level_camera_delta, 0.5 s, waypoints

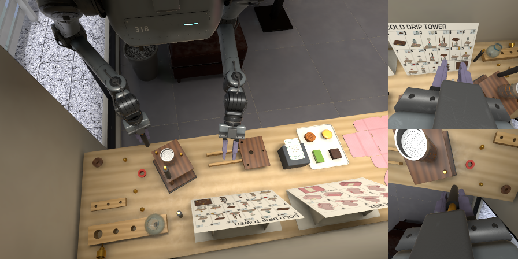R -217 882 380, 9 98 -18, -88 0 -47, 25. L 136 807 270, -7 59 -80, -99 5 12, 26. Base. Camera 1164, 0 90 43, 100 0 0

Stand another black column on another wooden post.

R608464486497462497485 L500500499 B500500500
